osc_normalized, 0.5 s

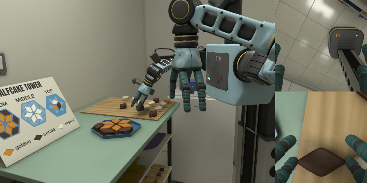R 413 -363 73, 45 -18 -88, -36 -93 0, 70, tips 19 -43 131, 19 43 131, -19 45 131, -19 -45 131. L 360 337 270, 0 0 -100, 0 -100 0, 112, tips 19 66 131, 19 -66 131, -19 -66 131, -19 66 131. Base. Camera 545 885 419, -11 -97 -21, -99 12 -4

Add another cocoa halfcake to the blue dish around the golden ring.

[0.071, 0.232, 0.109, 0.007, 0.001, 0.126, -0.26, 0.000, 0.000, 0.000, 0.000, 0.000, 0.000, 0.000, -0.008, 0.003, 0.000, 0.006, 0.001, 0.000, 0.000, 0.000, 0.000, 0.000, 0.000, -1.00, 0.000, 0.000, 0.000, 0.000, 0.000, 0.000, 0.000, 0.000, 0.000, 0.000, 0.000, 0.000, 0.000, 0.000, 0.000]
